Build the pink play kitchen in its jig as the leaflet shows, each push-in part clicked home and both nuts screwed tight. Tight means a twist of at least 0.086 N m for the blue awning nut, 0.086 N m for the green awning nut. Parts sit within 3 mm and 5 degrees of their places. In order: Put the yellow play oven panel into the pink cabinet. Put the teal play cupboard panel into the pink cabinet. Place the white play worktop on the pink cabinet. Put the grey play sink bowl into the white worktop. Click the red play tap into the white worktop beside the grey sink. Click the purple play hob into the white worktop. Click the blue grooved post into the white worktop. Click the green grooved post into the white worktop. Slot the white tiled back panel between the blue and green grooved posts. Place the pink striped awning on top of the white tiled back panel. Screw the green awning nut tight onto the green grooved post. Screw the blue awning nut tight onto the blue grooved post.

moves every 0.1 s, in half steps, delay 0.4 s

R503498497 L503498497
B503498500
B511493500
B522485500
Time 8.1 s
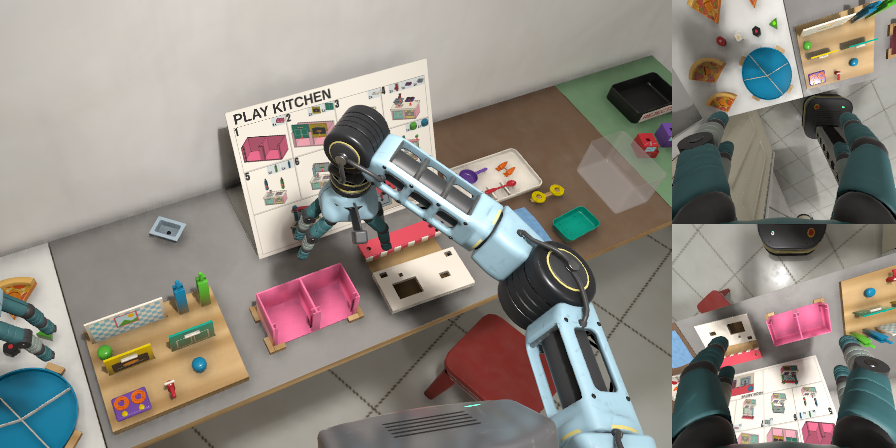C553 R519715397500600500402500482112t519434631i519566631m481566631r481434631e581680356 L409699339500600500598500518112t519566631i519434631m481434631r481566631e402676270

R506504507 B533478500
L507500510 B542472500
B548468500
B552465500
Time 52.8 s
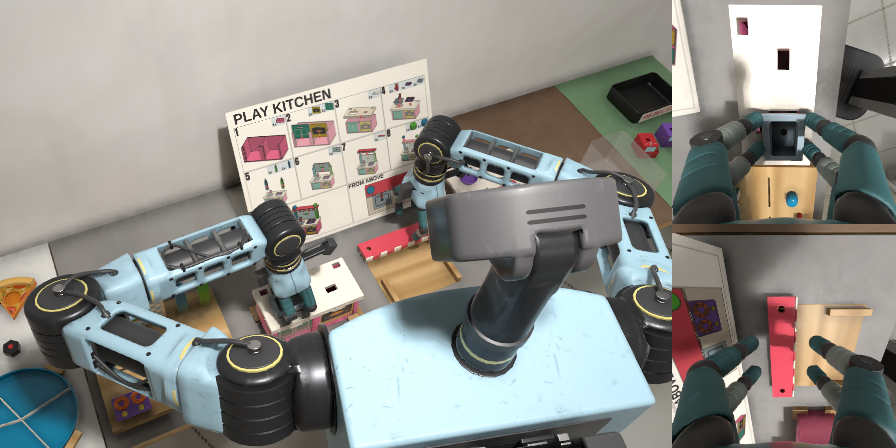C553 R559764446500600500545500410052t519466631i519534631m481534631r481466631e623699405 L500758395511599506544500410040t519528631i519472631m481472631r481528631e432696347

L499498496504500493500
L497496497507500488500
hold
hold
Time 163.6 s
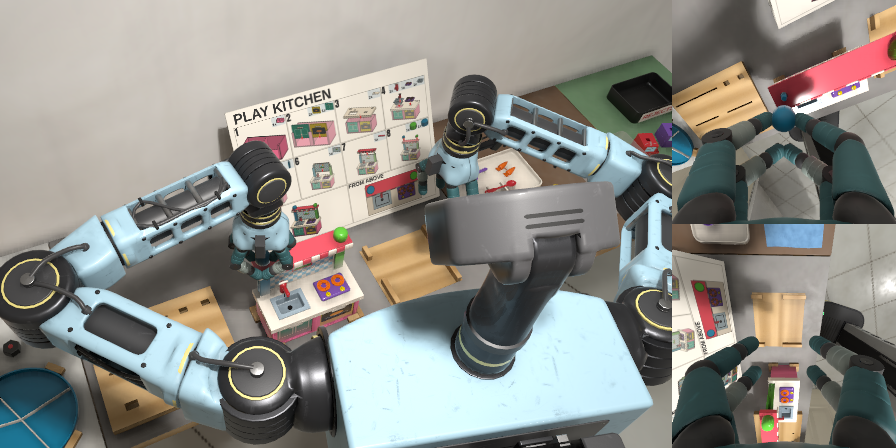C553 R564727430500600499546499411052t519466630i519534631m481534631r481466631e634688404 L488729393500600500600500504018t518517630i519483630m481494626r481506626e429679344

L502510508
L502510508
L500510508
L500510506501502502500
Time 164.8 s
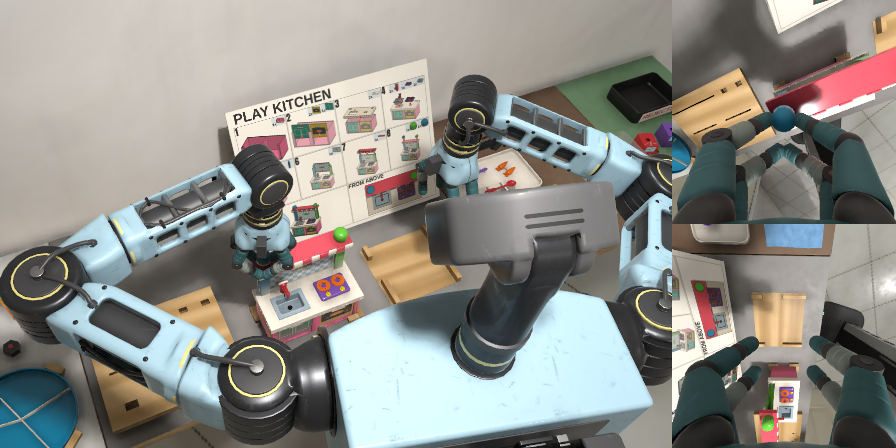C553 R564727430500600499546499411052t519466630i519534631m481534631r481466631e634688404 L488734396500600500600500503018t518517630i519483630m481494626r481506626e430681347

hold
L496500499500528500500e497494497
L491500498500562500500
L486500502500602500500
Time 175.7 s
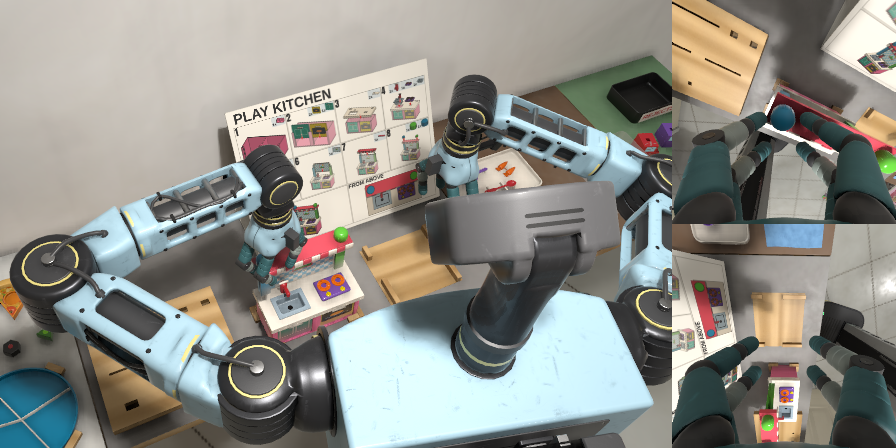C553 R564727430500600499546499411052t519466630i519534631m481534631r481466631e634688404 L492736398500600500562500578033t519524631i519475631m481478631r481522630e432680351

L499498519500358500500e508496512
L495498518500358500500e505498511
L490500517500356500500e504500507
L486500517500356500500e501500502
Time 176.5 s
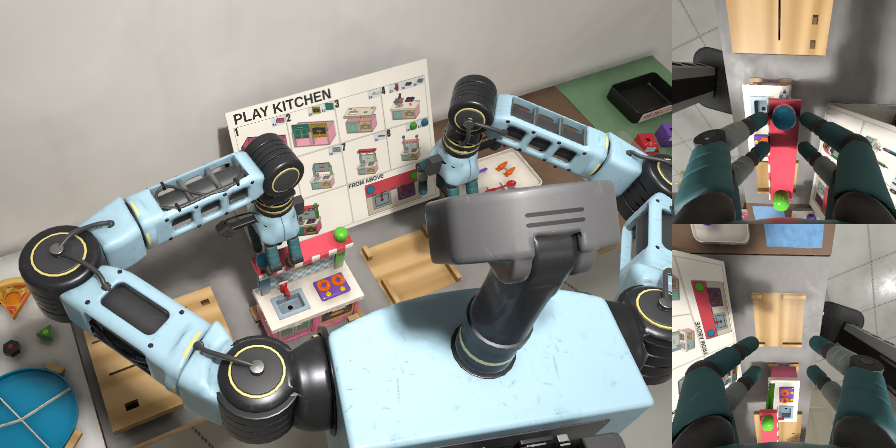C553 R564727430500600499546499411052t519466630i519534631m481534631r481466631e634688404 L492736404500600500445500584032t519524631i519476631m481477631r481524631e434680354

L478500496500358500500
L479500492500358500500e491498484
L482500487500356500500e489496482
L486498481500356500500e491496482
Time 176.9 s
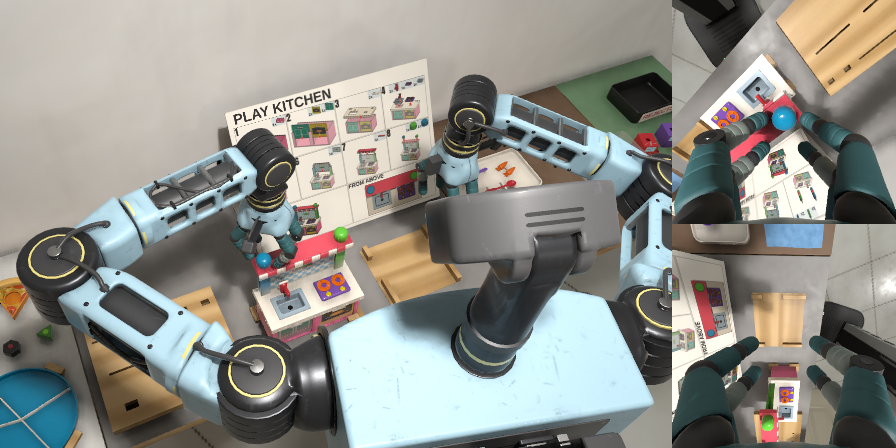C553 R564727430500600499546499411052t519466630i519534631m481534631r481466631e634688404 L489736405500600500401500516032t519524631i519476631m481477631r481524631e433680353

L490498478500356500500e491498482
L493498477500356500500
L497500476500356500500
L501500475500356500500
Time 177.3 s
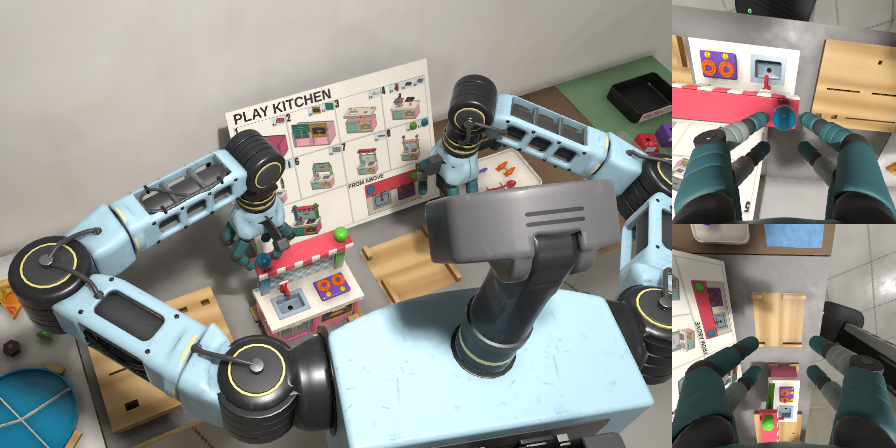C553 R564727430500600499546499411052t519466630i519534631m481534631r481466631e634687404 L485736405500600500421500439032t519524631i519476631m481477631r481524631e431680350

L505500476500356500500
L510498478500358500500e497498497
L515498481499360498500e501496502
L515498485499376498500e501496504
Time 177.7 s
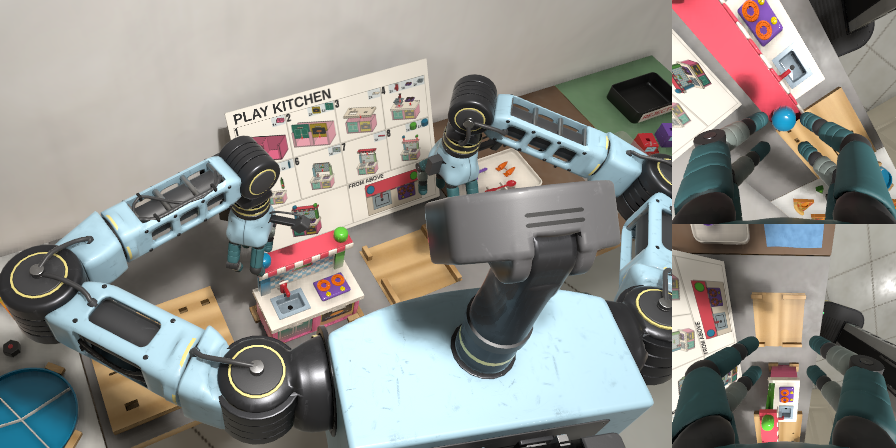C553 R564727430500600499546499411052t519466630i519534631m481534631r481466631e634688404 L484736401500600501491501400032t519524631i519476631m481477631r481524631e430680346

L514498490500396500500t500496500i500504500m500504500r500495500e502498506
L510500493500434500500
L507500496500466500500t500496500r500495500
L503500497t500496500i500504500m500504500r500495500
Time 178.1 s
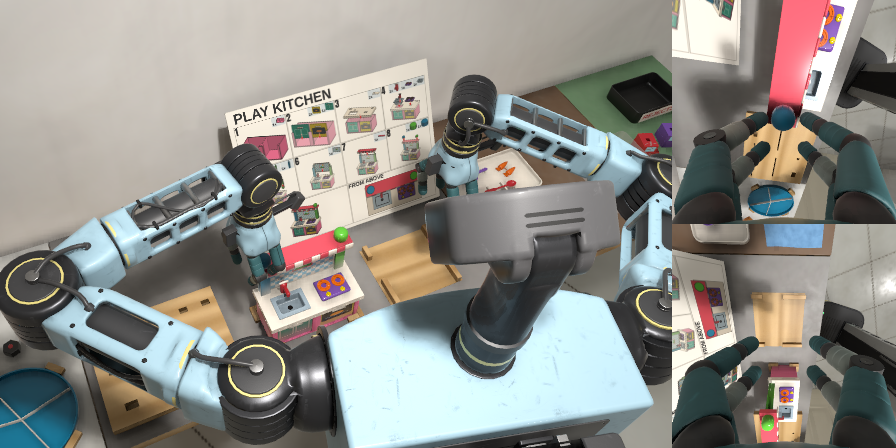C553 R564727430500600499546499411052t519466630i519534631m481534631r481466631e634688404 L485736398500600500566500425032t519524631i519476631m481477631r481524631e429680345

Lt500496500m500504500
Lt500499500i500501500m500501500r500498499
Lt500495498i500510497m500508497r500491496
Lt500489495i500518493m500516493r500483492
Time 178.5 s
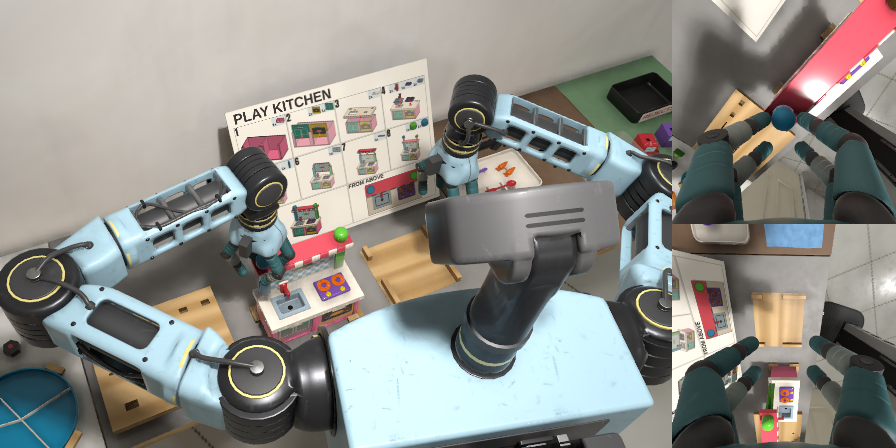C553 R564727430500600499546499411052t519466630i519534631m481534631r481466631e634688404 L486736397500600500593500463025t519520631i519479631m481480631r481520631e429680345

L499500498500504500500t500487494i500522491m500519491r500481491
L496500499500528500500m500513494
L492500502500556500500t500486495i500522491m500510496r500490496
L489500505500592500500
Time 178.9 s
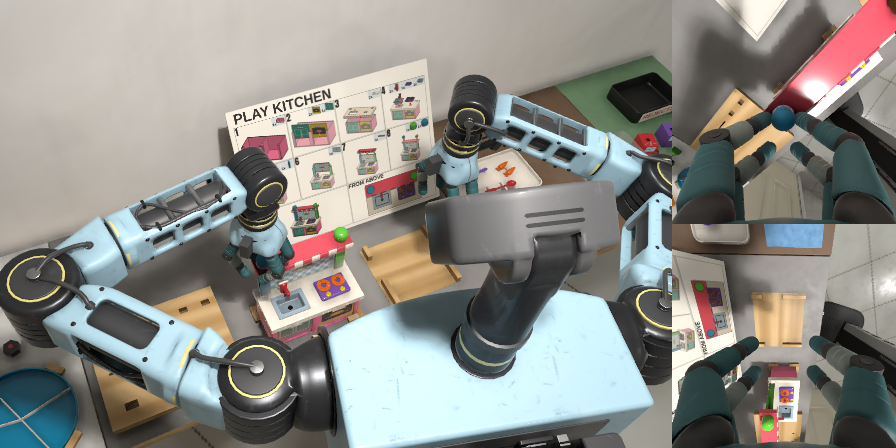C553 R564727430500600499546499411052t519466630i519534631m481534631r481466631e634688404 L487736397500600500593500464021t519518631i519481631m481486629r481513629e429680345

L486500510500618500500
L487500514500634500500
L491500519500642500500e503498510
L495500520500644500500e504494515
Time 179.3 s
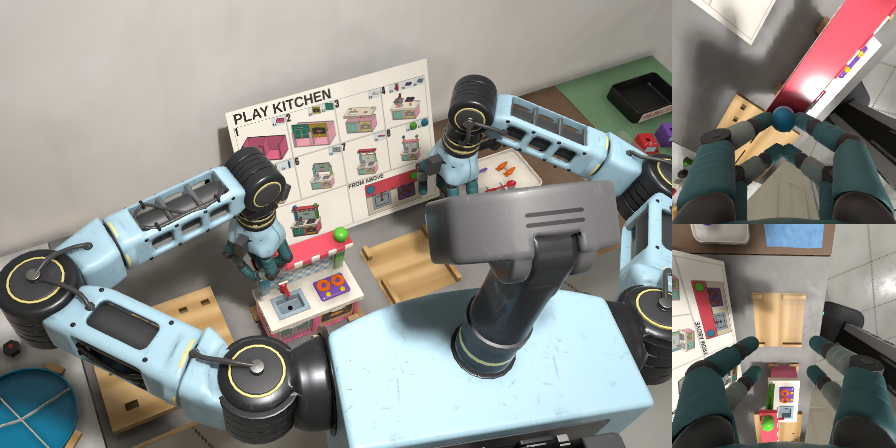C553 R564727430500600499546499411052t519466630i519534631m481534631r481466631e634688404 L486736397500600500585500448019t519517630i519482630m481493627r481505626e429680345

L500500521502644499500
L504500520502644499500
L507500519500642500500
L511500518501642502500
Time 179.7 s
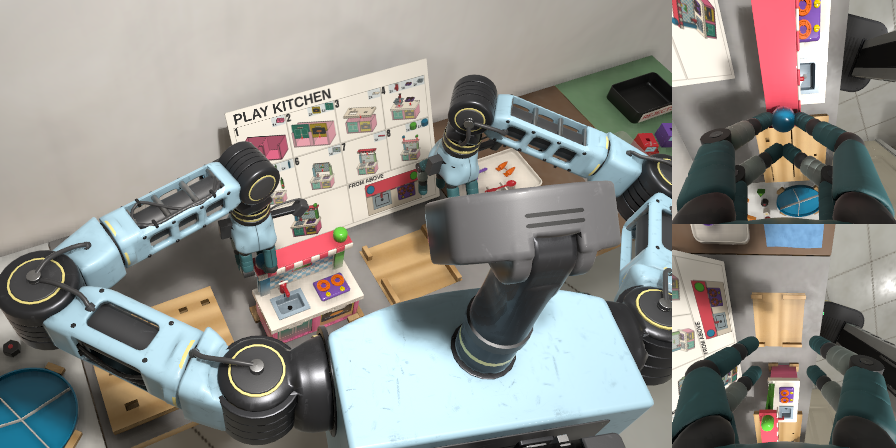C553 R564727430500600499546499411052t519466630i519534631m481534631r481466631e634688404 L484736400500600500526500404018t519517630i519482630m481493627r481505627e429681345

L517500516501642502500e512498526
L520500513502644499500e514496525
L523500508500644500500e510496522
L524500504500644500500e510498520
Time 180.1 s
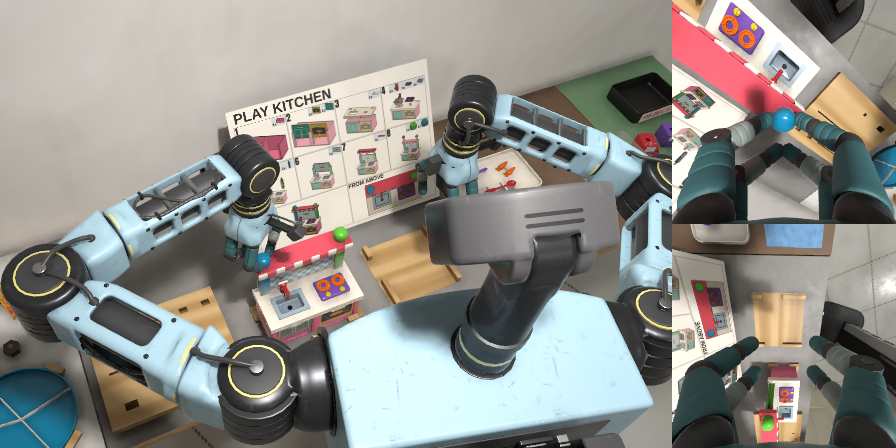C553 R564727430500600499546499411052t519466630i519534631m481534631r481466631e634688404 L484736403501600500447500415018t519517630i519482630m481493627r481505627e430680348

L525500499500644500500e509500518
L524500495500642500500e508500514
L522500490502642499500e507500510
L521500486502642499500
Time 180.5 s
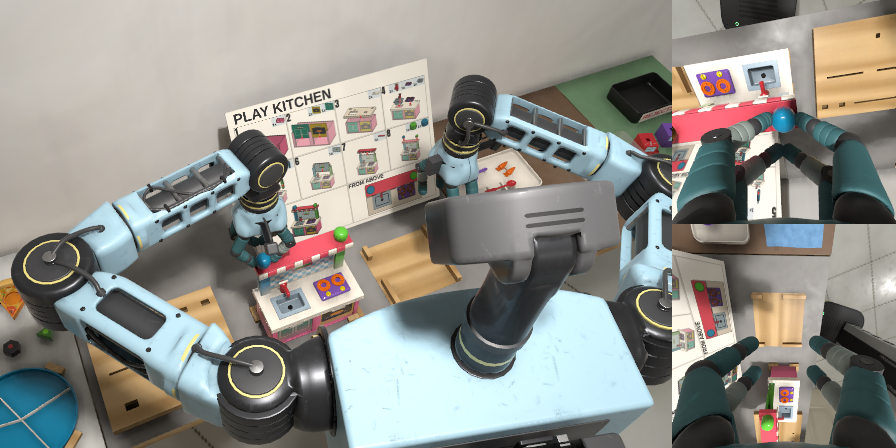C553 R564727430500600499546499411052t519466630i519534631m481534631r481466631e634688404 L487736405500600500402500481018t519517630i519482630m481493627r481505627e432680351

L518500482502644499500
L515500479500644500500
L510500478500644500500
L505500476500642500500e493498492
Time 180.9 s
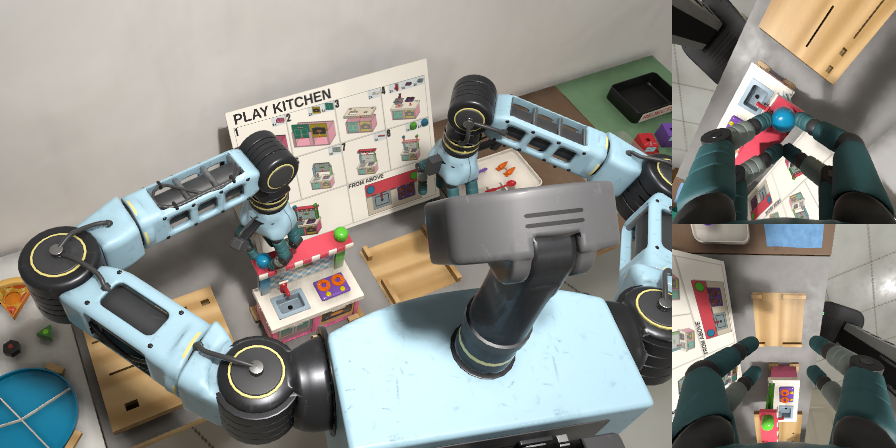C553 R564727430500600499546499411052t519466630i519534631m481534631r481466631e634688404 L490736405500600500419500559018t519517630i519482630m481493627r481505627e433680354

L502500477500640500500e492496488
L498500480502624499500e492496488
L497500484500602500500t500490497i500516494m500507497r500493497e493498490
L497500488500568500500t500497499i500506498m500503499r500498499
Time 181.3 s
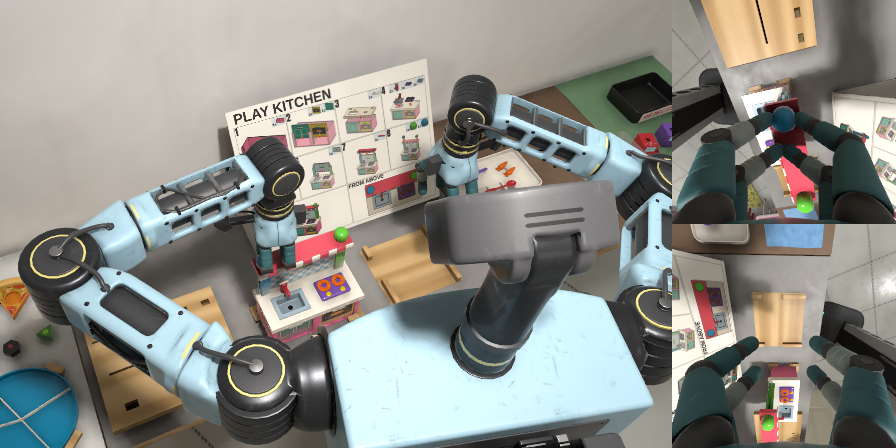C553 R564727430500600499546499411052t519466630i519534631m481534631r481466631e634688404 L492736402500600499488501599018t519517630i519482630m481493627r481505627e433681354

L500500492500538500500t500501500i500499500m500499500r500501500
L501500496t500503500i500497500m500497500r500503500
Lt500505500i500496500m500495500r500505500
Lt500507500i500494500m500489502r500512502
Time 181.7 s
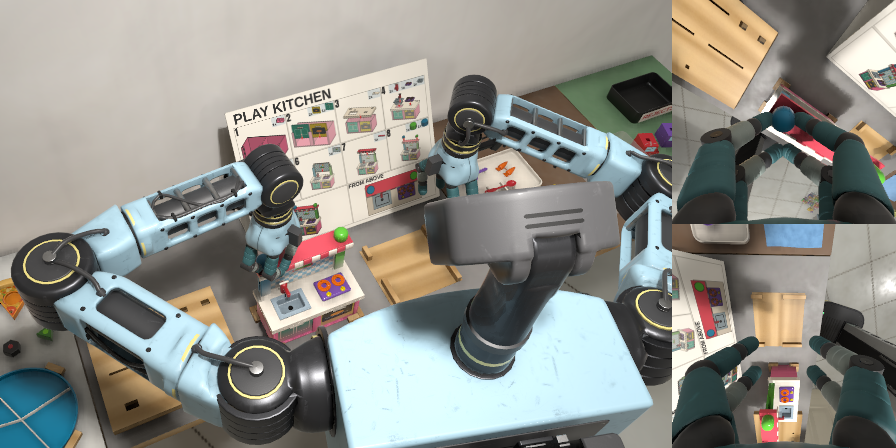C553 R564727430500600499546499411052t519466630i519534631m481534631r481466631e634688404 L492737399500600500554500584019t519517630i519482630m481493627r481505627e432680351

Lt500504501m500488503r500514503
Li500499500m500490503r500512503
Lm500493502r500508502
hold
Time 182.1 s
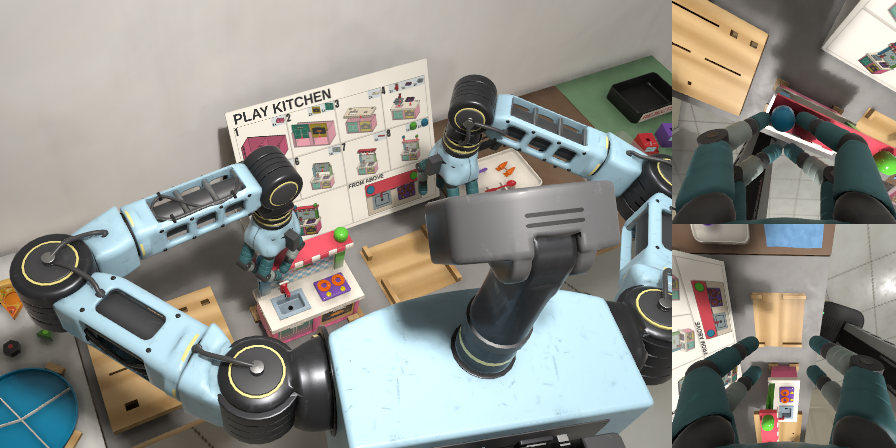C553 R564727430500600499546499411052t519466630i519534631m481534631r481466631e634688404 L492737398500600500563500578027t519521630i519478631m481489628r481509627e432680351

L502498499500496500500
L502498501500472500500
L506496507500442500500m500499500
L507496510500406500500r500501500
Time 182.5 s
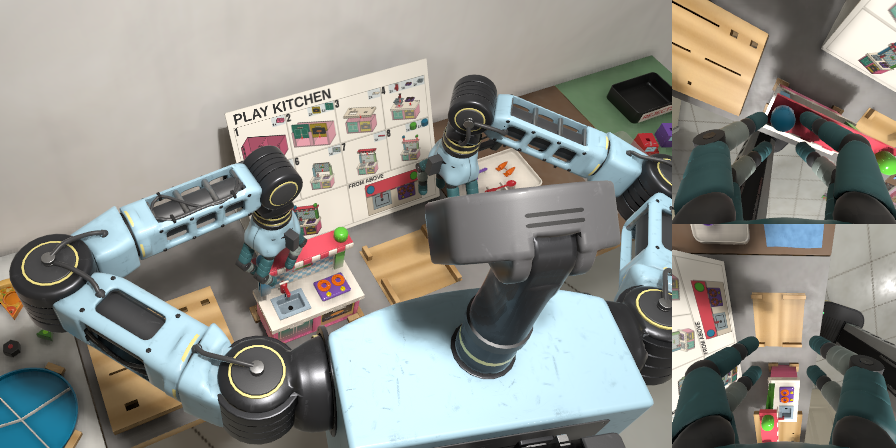C553 R564727430500600499546499411052t519466630i519534631m481534631r481466631e634688404 L492737398500600500563500578032t519524631i519476631m481478631r481522630e432680351

L506496515500382500500
L503498518500366500500e509498516
L499498519500360500500e508496514
L495498520501356502500e507496510
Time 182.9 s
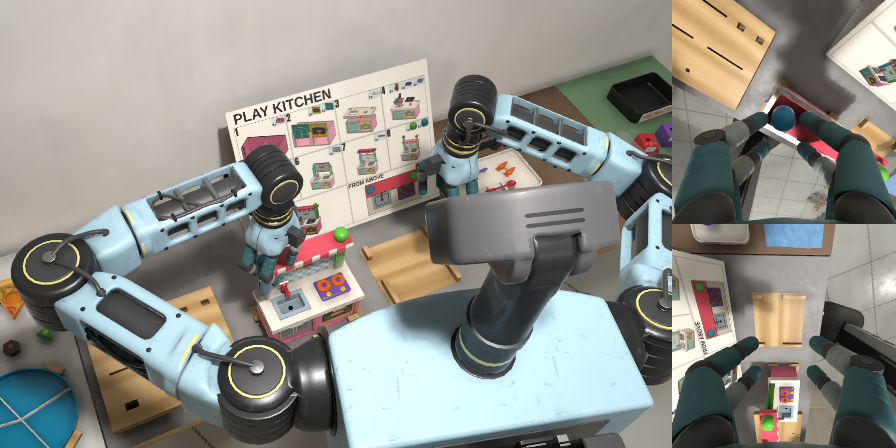C553 R564727430500600499546499411052t519466630i519534631m481534631r481466631e634688404 L492736399500600500547500588032t519524631i519476631m481477631r481523631e432680351

L490498517501356502500e504498507
L485500515500356500500e501500502
L482500511500356500500e499500496
L481500507500356500500e496500493
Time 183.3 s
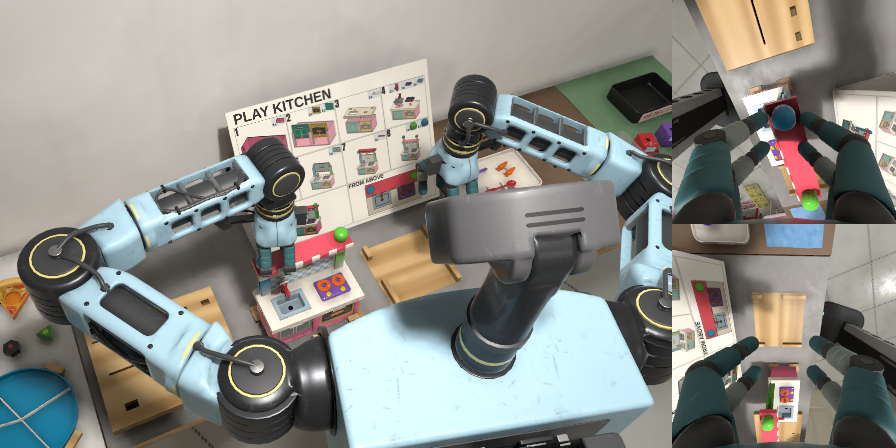C553 R564727430500600499546499411052t519466630i519534631m481534631r481466631e634688404 L492736402500600500474500596032t519524631i519476631m481476631r481524631e433680353

L480498504500358500500
L479498500500358500500
L479498493500358500500
L478500490500356500500
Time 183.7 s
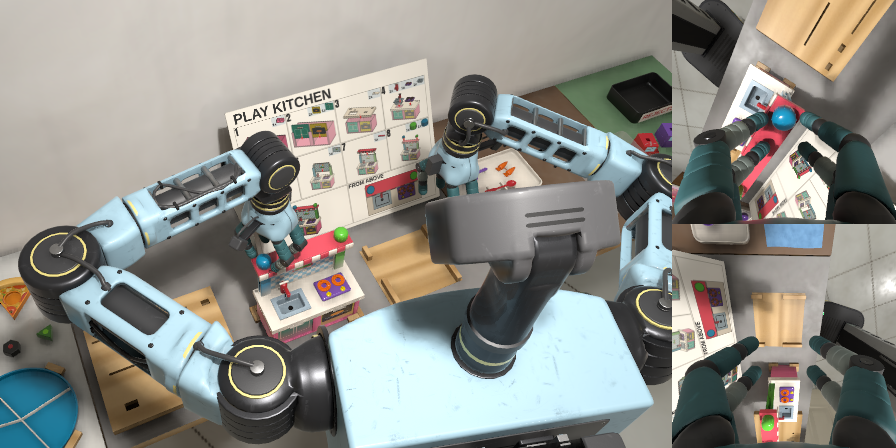C553 R564727430500600499546499411052t519466630i519534631m481534631r481466631e634688404 L490736405500600500411500546032t519524631i519476631m481476631r481524631e433680354

L481500485500356500500e488498481
L485500484500356500500e491496482
L488498481500356500500e491496482
L493498477500356500500e493498483
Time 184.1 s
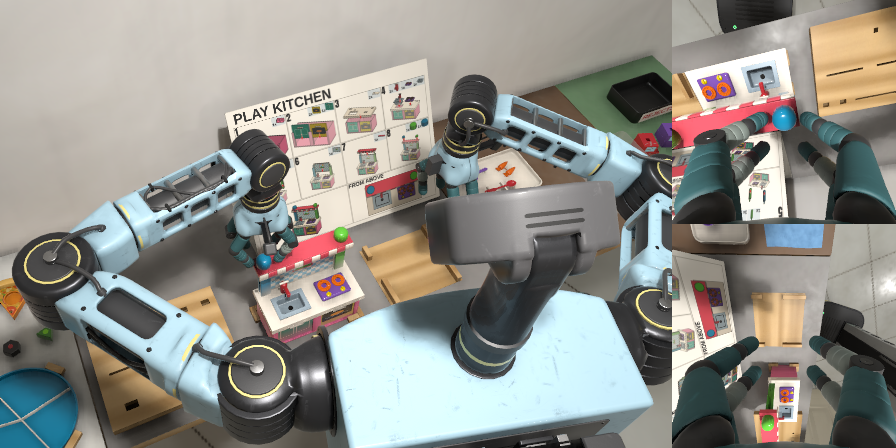C553 R564727430500600499546499411052t519466630i519534631m481534631r481466631e634688404 L486736405500600500406500466032t519524631i519476631m481476631r481524631e432680351

L497498476500358500500
L502498477500358500500
L506500477500358500500
L510500478500356500500
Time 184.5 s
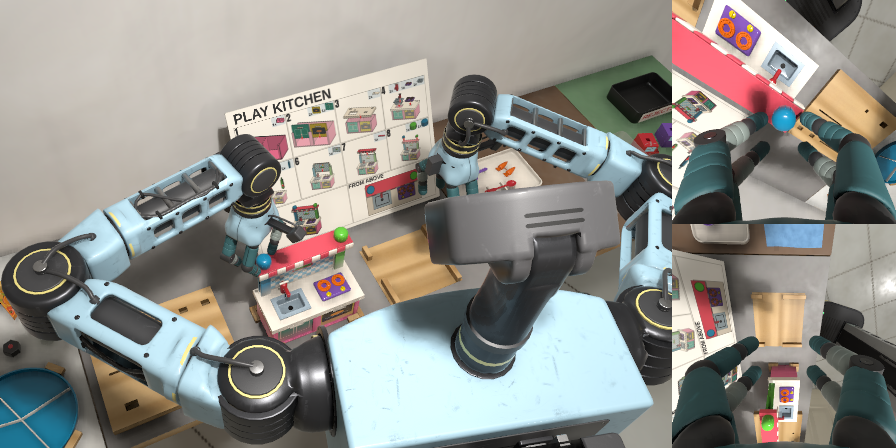C553 R564727430500600499546499411052t519466630i519534631m481534631r481466631e634688404 L484736402500600500461500408032t519524631i519476631m481476631r481524631e430680348

L515500479500360500500e501498502
L516498483500374500500
L516498489500396500500t499495500i500504500m500505500r500496500
L510498493500434500500
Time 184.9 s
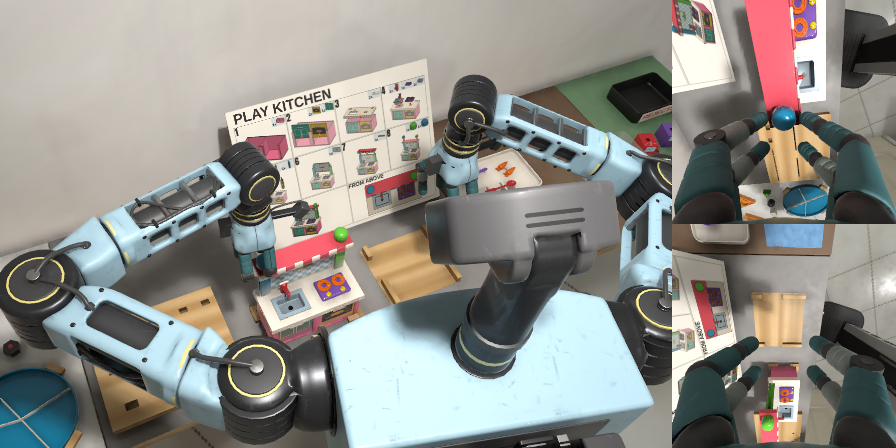C553 R564727430500600499546499411052t519466630i519534631m481534631r481466631e634688404 L484736399500600500541500409032t519524631i519476631m481476631r481524631e429680345

L505500496500466500500t500495500
Lt500495500i500504500m500505500r500496500
Lr500496500
Lt500500499i500501500
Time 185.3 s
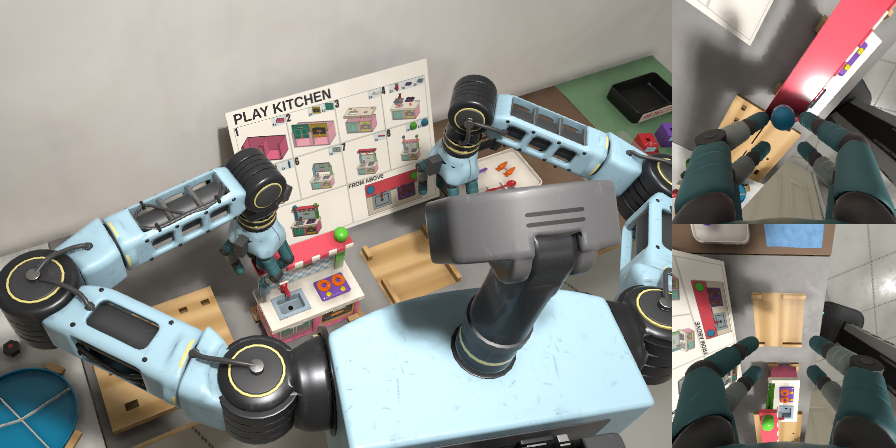C553 R564727430500600499546499411052t519466630i519534631m481534631r481466631e634687404 L486736397500600500590500456028t519522631i519478631m481478631r481522631e429680345

Lt500495498i500507498m500506498r500494498
Lt500489496i500516495m500514495r500487495
L501498498500504500500t500484494i500522491m500520491r500481492
L498498501500528500500m500516492
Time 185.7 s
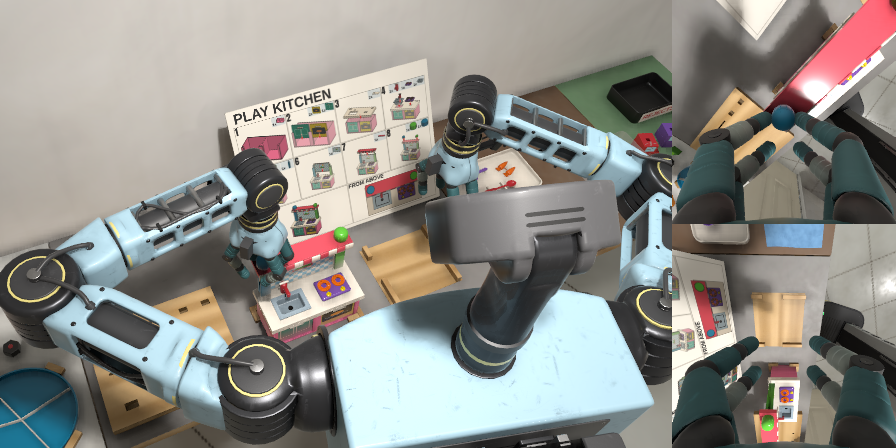C553 R564727430500600499546499411052t519466630i519534631m481534631r481466631e634687404 L487736396500600500593500464021t518518632i519480631m481483631r481518631e429680345

L494500502500558500500t500484494i500523491r500489495
L488500508500596500500i500523490m500510495
L486502510500622500500e498498499
L488500516500638500500e501496504
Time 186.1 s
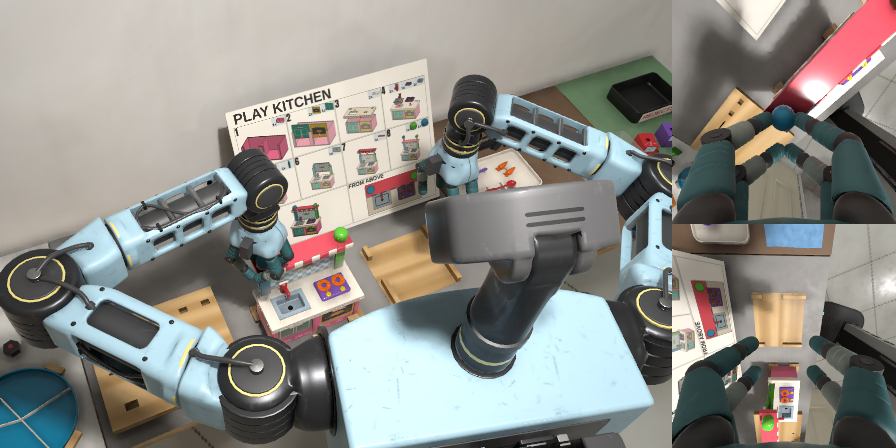C553 R564727430500600499546499411052t519466630i519534631m481534631r481466631e634687404 L487736396500600500593500463018t519516631i519482631m481495627r481507627e429680345

L490500517500644500500e502496508
L495500520500648500500e506498513
L500500521500648500500
L506500521500648500500
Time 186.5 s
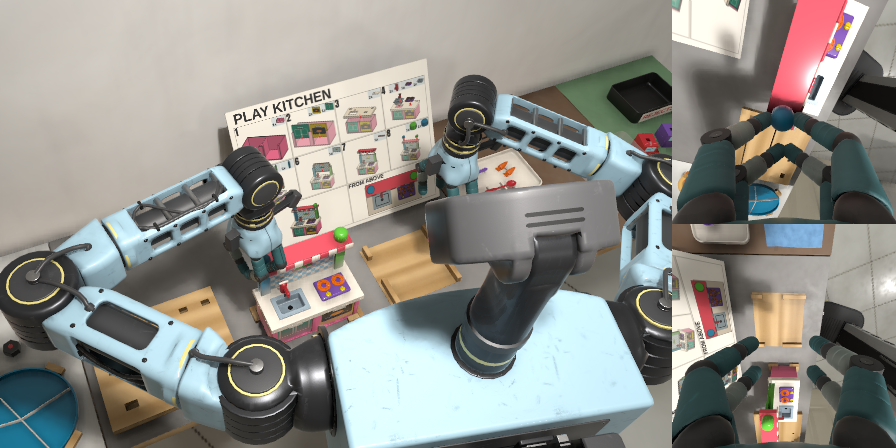C553 R564727430500600499546499411052t519466630i519534631m481534631r481466631e634688404 L485737398500600500561500421017t519515630i519481631m481495627r481506627e429681345

L510500520500648500500
L516500518500648500500
L519500515502646499500e511498524
L522500510502646499500e513496523
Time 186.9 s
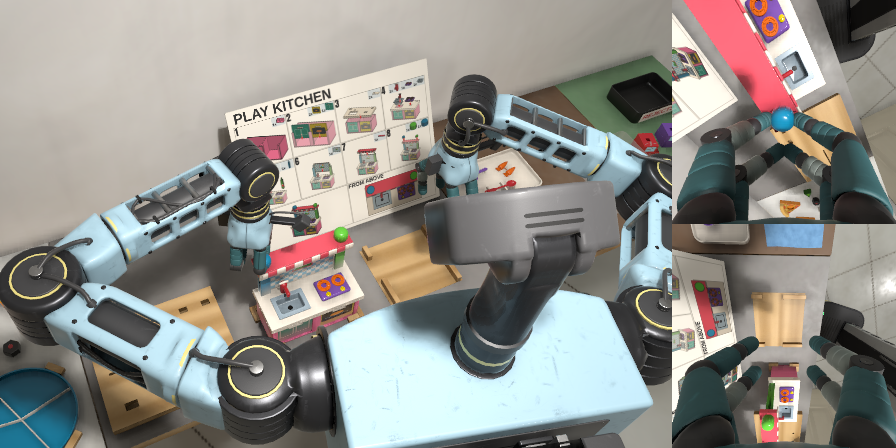C553 R564727430500600499546499411052t519466630i519534631m481534631r481466631e634688404 L483737401500600500482500402017t519515630i519481631m481495627r481506627e430680346

L524500505502646499500e510494522
L525500501501648502500
L526500497501644502500
L523500493500628500500
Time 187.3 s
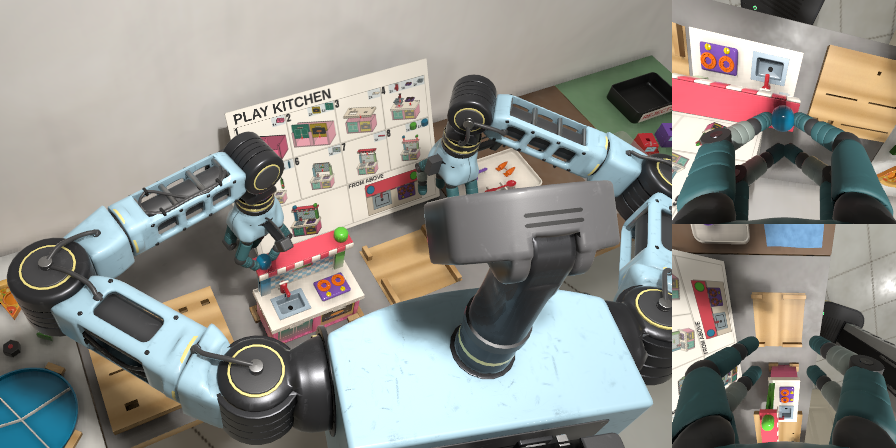C553 R564727430500600499546499411052t519466630i519534631m481534631r481466631e634688404 L485737405501600500414500448017t519515631i519482631m481495627r481506627e431681350

L519500493500606500500
L512500492500568500500
hold
L503500497
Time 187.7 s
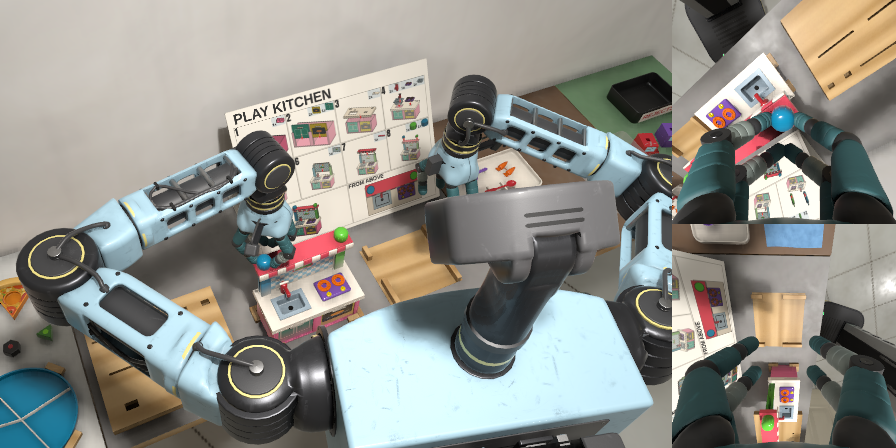C553 R564727430500600499546499411052t519466630i519534631m481534631r481466631e634688404 L489737405500600500404500529017t519515631i519482631m481495627r481506627e433680353

L501500498502502499500
hold
hold
hold
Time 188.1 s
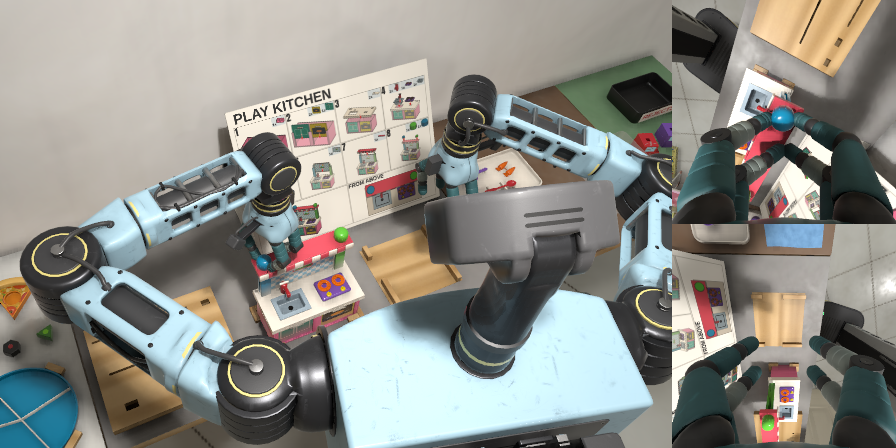C553 R564727430500600499546499411052t519466630i519534631m481534631r481466631e634688404 L491737404500600499422500563017t519515631i519482631m481495627r481506627e434681354

L505500496500516500500
L507500494500530500500
L508500493500544500500
L508502493500546500500e501496504
L508502491500548500500e501494504
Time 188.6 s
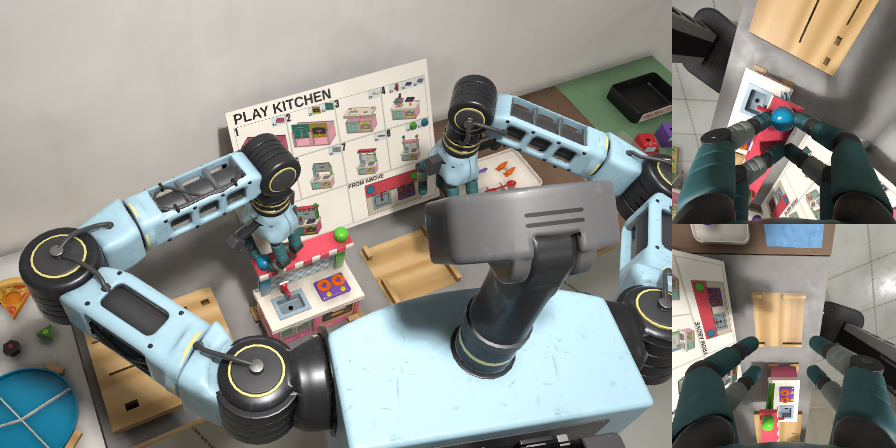C553 R564727430500600499546499411052t519466630i519534631m481534631r481466631e634688404 L491737404500600500422500563017t519515631i519482631m481495627r481506627e433681354

L506502492500548500500
L506500492500548500500
L505500490500548500500
L505500490500548500500
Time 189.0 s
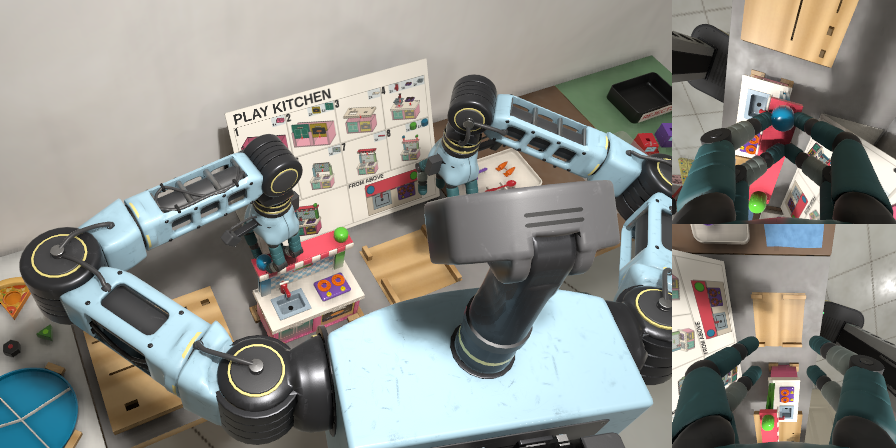C553 R564727430500600499546499411052t519466630i519534631m481534631r481466631e634688404 L492737404500600500437500577017t519515631i519482630m481495627r481506627e434681354

L504500491500548500500
L504500491500548500500
L504500491500548500500
L503500489500550500500
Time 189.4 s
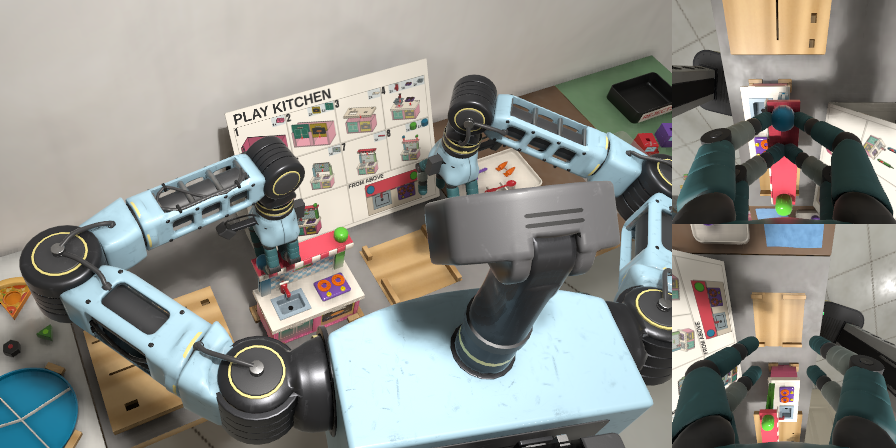C553 R564727430500600499546499411052t519466630i519534631m481534631r481466631e634688404 L492737403500600500460500592017t519515631i519482630m481495627r481506627e434680354

L501500489500548500500
L502500491500538500500
L500500494500528500500
L502498499500490500500
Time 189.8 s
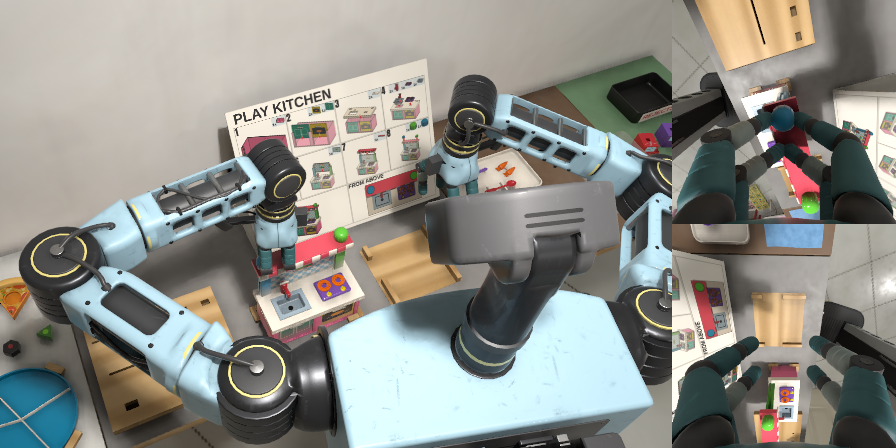C553 R564727430500600499546499411052t519466630i519534631m481534631r481466631e634688404 L493737402500600500486500599017t519515631i519482630m481495627r481506627e433680354

hold
L502498499500482500500
hold
L501500498
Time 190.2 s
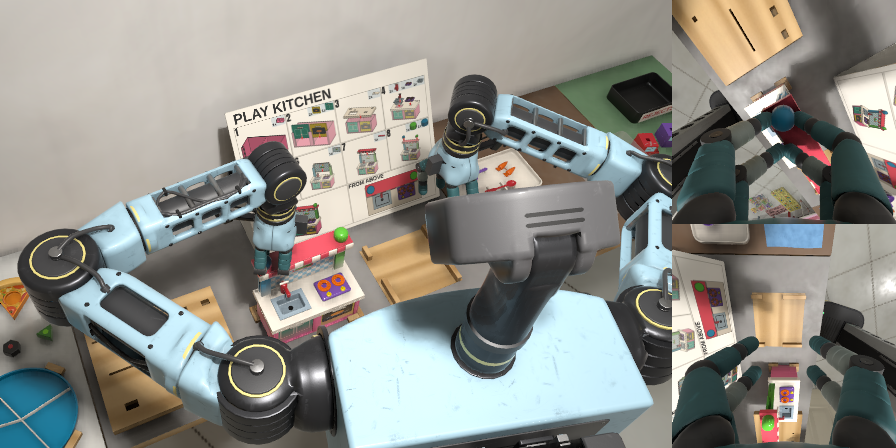C553 R564727430500600499546499411052t519466630i519534631m481534631r481466631e634688404 L493737400499600500509500600017t520515631i519482630m481495627r481506627e433681353

Lt500493498i500512496m500505498r500495498
Lt501500500i500499500m500501500r500501500
Lt500502500i500498500m500498500r500502500
Lt500504500i500496500m500496500r500504500
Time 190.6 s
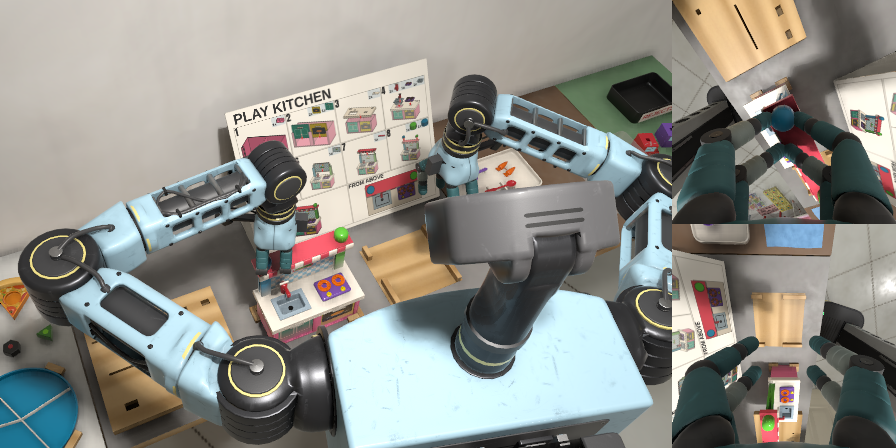C553 R564727430500600499546499411052t519466630i519534631m481534631r481466631e634688404 L493737401500600500501500600017t519515631i519482630m481495627r481506627e433681353

Lt499508500i500492500m500487502r500511502
Lt499509500i500492500m500485503r500513503
Lt499505500i500497500m500486503r500512503
Lm500491502r500509502
Lm500494501
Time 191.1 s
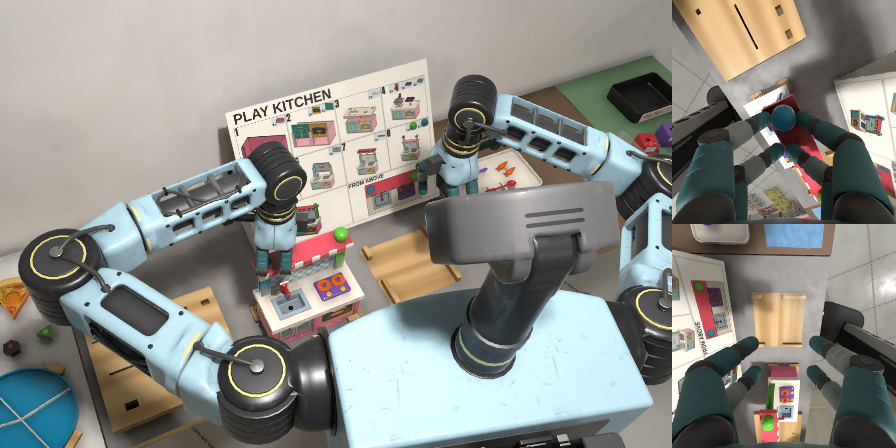C553 R564727430500600499546499411052t519466630i519534631m481534631r481466631e634688404 L493737401499600500501500600024t520519631i519479631m481492627r481510627e433681353

hold
hold
hold
L499480498500498500500r500501500
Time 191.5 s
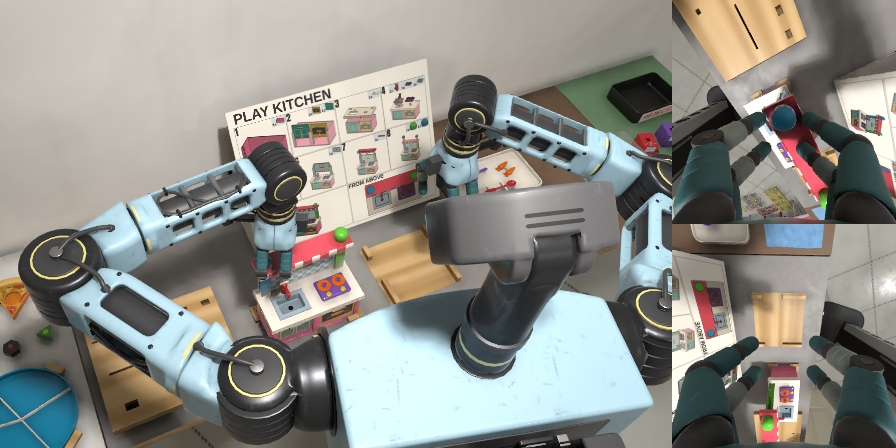C553 R564727430500600499546499411052t519466630i519534631m481534631r481466631e634688404 L493737401500600500501500600036t519526631i519474631m481477631r481523630e433681353

L494462495500490500500
L475442484500466500500
L451434468500440500500t500506500i500494500m500493500r500507500
L424438451500416500500t500517500i500483500m500482500r500518500
L403444438500400500500
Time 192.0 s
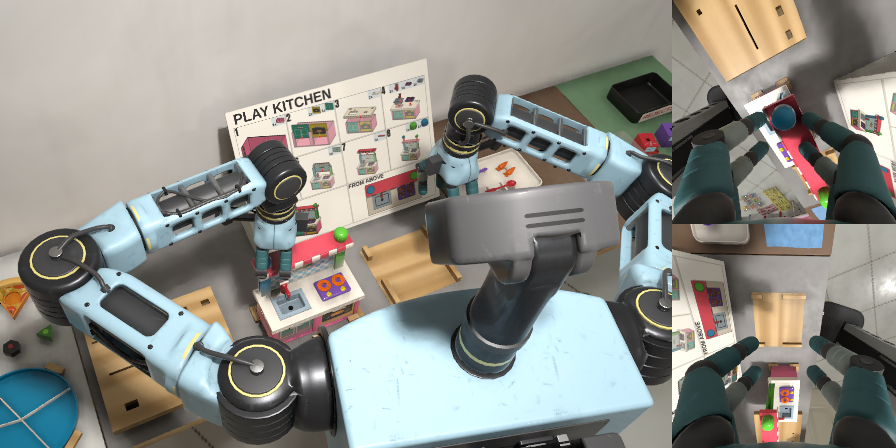C553 R564727430500600499546499411052t519466630i519534631m481534631r481466631e634688404 L493736401500600500501500600035t519526631i519474631m481475631r481525631e433681353

L388458430500392500500t500511500i500488500m500488500r500512500
L385466427500390500500
L396478434498400501500
L413486444498416501500
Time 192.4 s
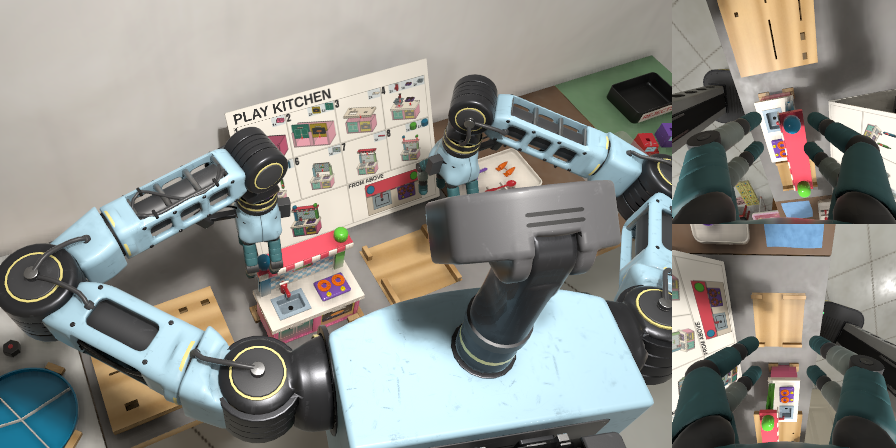C553 R564727430500600499546499411052t519466630i519534631m481534631r481466631e634688404 L484726396500600500467500595054t519536631i519465631m481465631r481535631e430678346

L438492460498440501500
L461496474499462502500
L481498485499480502500
hold
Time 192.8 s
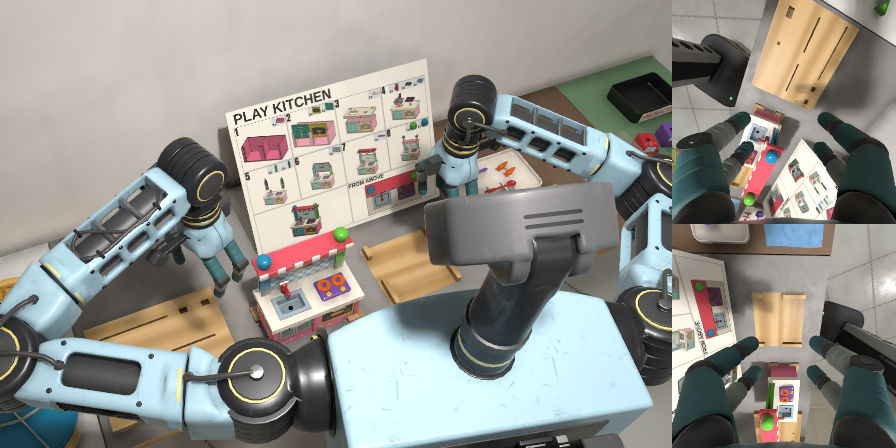C553 R564727430500600499546499411052t519466630i519534631m481534631r481466631e634688404 L466720385501600501420500560069t519543631i519458631m481458631r481542631e424678324

L499498496498498501500
hold
hold
hold
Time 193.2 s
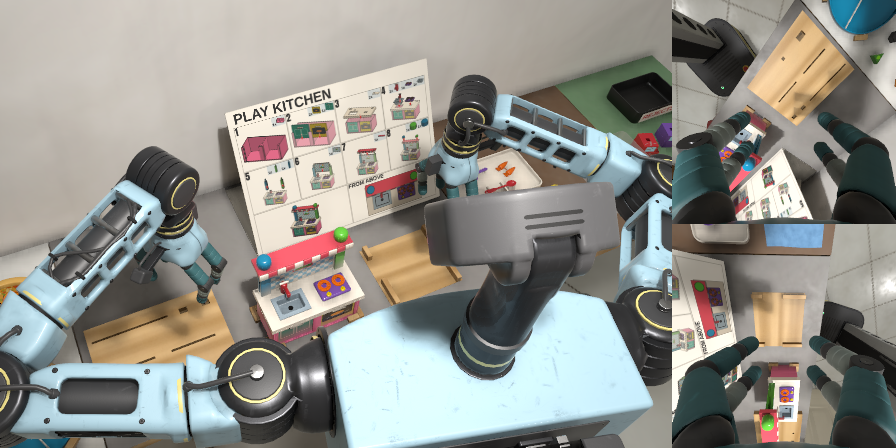C553 R564727430500600499546499411052t519466630i519534631m481534631r481466631e634688404 L459720381500600501408500540069t519543631i519457631m481457631r481543631e424678314

hold
hold
hold
hold
